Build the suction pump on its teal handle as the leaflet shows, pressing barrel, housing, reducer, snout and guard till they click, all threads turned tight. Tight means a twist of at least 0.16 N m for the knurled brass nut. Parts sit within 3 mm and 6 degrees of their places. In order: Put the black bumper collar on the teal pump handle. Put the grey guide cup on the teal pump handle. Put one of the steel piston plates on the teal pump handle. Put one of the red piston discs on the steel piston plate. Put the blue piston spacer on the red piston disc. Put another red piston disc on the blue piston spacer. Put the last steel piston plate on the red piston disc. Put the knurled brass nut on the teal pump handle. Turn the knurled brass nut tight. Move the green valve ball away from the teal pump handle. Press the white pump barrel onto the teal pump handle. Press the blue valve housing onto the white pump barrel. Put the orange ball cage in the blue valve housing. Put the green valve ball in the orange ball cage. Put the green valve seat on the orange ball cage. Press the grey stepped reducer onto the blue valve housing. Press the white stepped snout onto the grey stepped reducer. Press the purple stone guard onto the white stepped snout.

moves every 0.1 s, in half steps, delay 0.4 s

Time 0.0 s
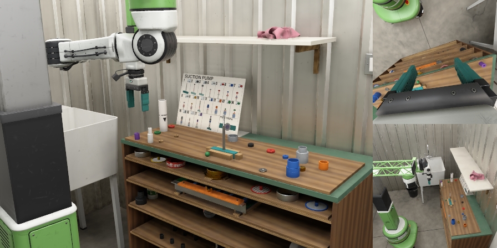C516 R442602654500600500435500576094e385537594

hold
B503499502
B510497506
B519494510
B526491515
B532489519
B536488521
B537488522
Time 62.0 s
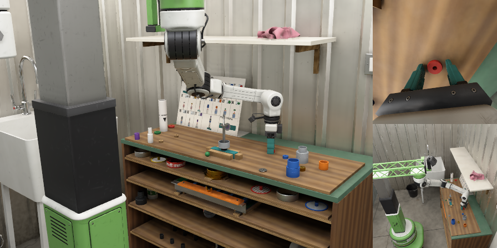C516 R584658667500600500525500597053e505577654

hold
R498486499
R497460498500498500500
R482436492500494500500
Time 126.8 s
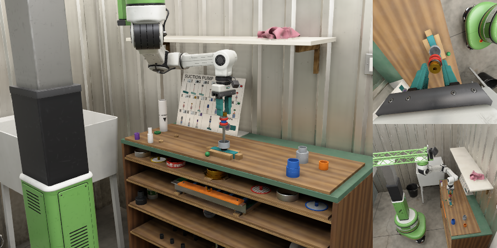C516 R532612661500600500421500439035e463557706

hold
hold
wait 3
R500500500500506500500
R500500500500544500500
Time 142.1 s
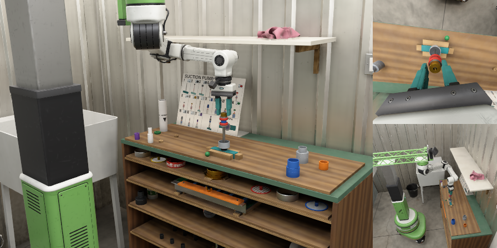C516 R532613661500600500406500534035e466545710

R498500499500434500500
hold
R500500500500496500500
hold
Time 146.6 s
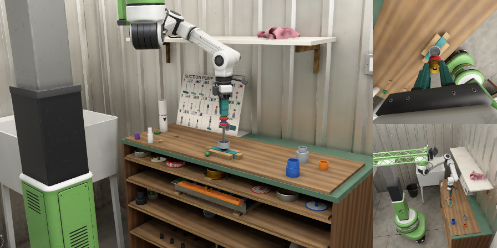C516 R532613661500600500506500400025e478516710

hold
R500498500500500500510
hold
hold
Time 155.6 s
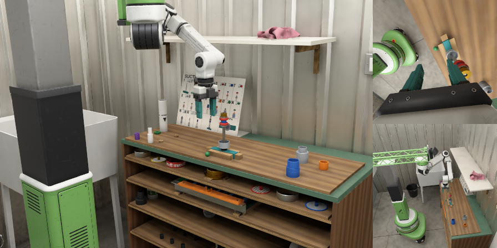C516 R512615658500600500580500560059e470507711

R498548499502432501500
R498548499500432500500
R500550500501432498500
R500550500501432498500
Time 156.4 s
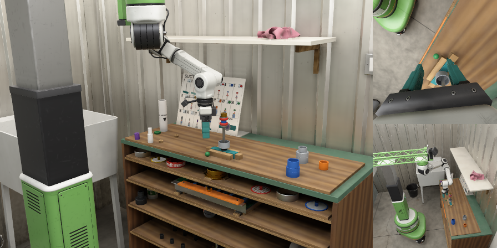C516 R512636658500600500494500600059e461538711

R498536499500482500500
R498520499
hold
R500500500
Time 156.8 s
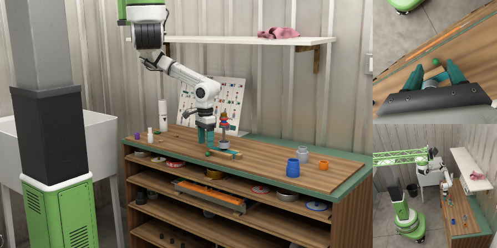C516 R512646658500600500450500586059e455553708

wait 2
R501510498500500500479
R501524498
R501536498
R502538501
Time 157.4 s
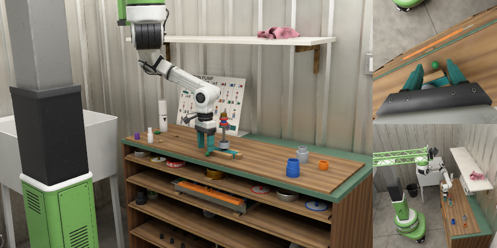C516 R512650658500600500446500584059e454557706

R500526500
hold
hold
hold
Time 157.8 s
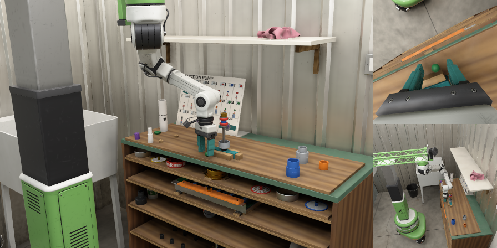C516 R512655657500600500446500584054e454560705

hold
hold
R500500500500500500462
hold
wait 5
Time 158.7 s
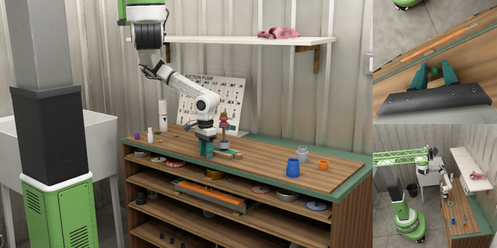C516 R512658658500600500446500584038e454562704

hold
R500486500
R499464502
R497452510e495464513
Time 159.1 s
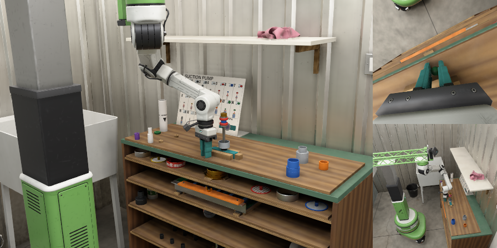C516 R512658658500600500446500584020e454562704

R490456522
R481464542
R470470561
R465476574
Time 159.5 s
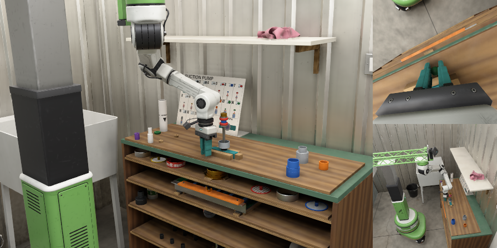C516 R512655658500600500446500584020e454560705

R462484582
R463494578e452456500
R467504566e464468498
R477520549
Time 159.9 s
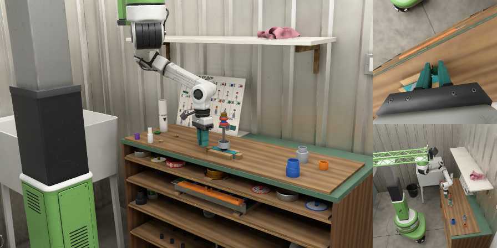C516 R508647666500600500446500584020e447551708

R485536531
R494544515
R499540506
R499532502
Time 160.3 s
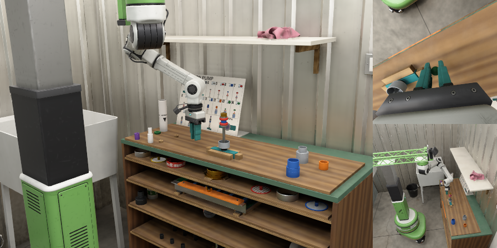C516 R501645681500600500446500584020e436541708

R497524501
R500518500
R500512500
R500508500
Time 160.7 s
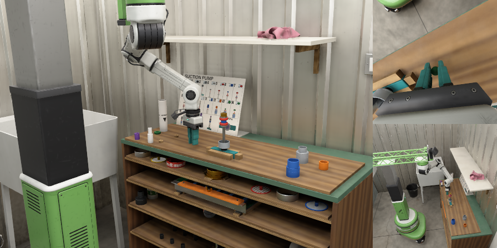C516 R499653686500600499446500584020e435546707

hold
hold
hold
R501500498500500500518
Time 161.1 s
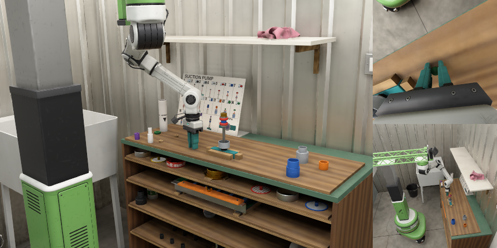C516 R498657686500600500446500584020e436549706

hold
hold
hold
hold
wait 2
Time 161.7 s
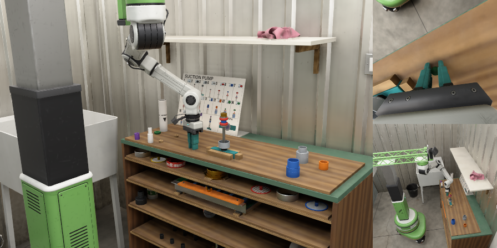C516 R499658686500600500446500584023e436549706

hold
Re490510494
Re468534479
Re451556465
Re449566457
Re453568450
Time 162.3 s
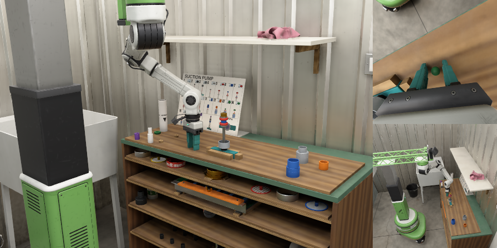C516 R499658686500600500446500584038e436549706

Re459568447
Re465568444
Re470570439
Re477568436
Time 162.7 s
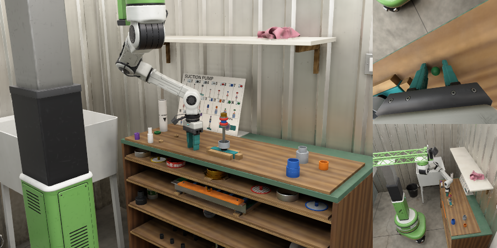C516 R499658686500600499446500584038e427559700

Re484566436
Re489564434
R500486500502500501521e493548448
R500460500e494516478
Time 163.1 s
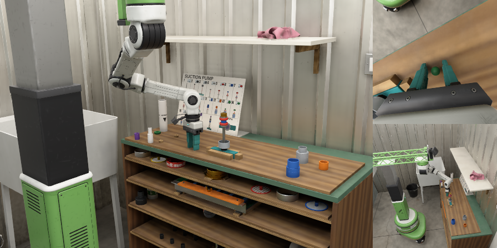C516 R499658686500600499446501584038e420573688

R495442509502510501500
R487440523500530500500
R478444538500548500500
R468450556500560500500e475444532
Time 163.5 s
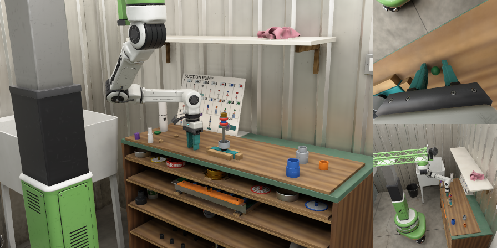C516 R499657686500600500446500584038e417586675

R463456569500566500500
R460460574500566500500
R459464576500566500500
R459470576500568500500
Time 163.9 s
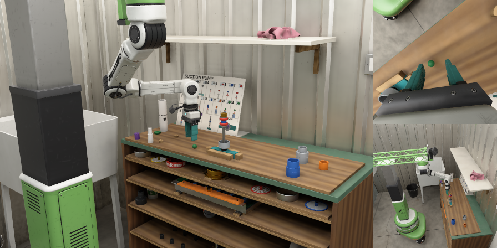C516 R496645690500600500463500593056e414579680

R458474578500568500500
R457478579500568500500
R455482580500568500500
R455486580500568500500
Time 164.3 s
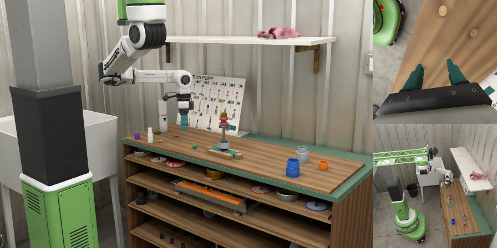C516 R488637705500600500510500599059e409565686

R456490581500566500500
R456496581500568500500
R457498579500568500500
R459498576502564501500
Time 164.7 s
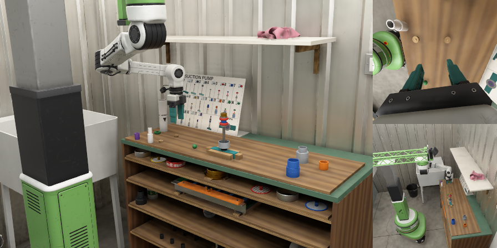C516 R479632722500600500556500583059e405554690

R462498571503560499500
R464500563501552498500e510488510
R471500550500542500500
R478502538502528501500
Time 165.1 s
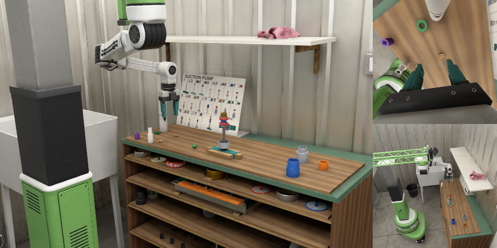C516 R471631736500600499585501552059e406549692

R486502524502516501500
R493502512
R498500503500502500500
R500500500
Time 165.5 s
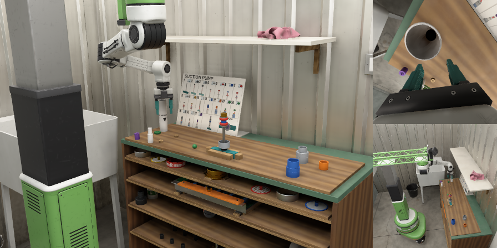C516 R463631752500600499599500512059e409547695

hold
hold
hold
R499502511
